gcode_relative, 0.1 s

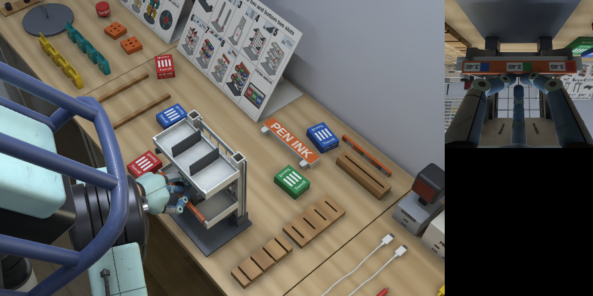R 358 423 1007, 78 -1 -62, 32 86 40, 11, tips 0 -14 147, 12 4 146, -12 7 147. Base. Camera -11 -186 2062, 39 48 -79, 77 -64 -1

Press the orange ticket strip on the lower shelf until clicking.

G91 G1 X-0.5 Y0.4 Z2.7 A0.0 B0.0 C0.0 S21.5
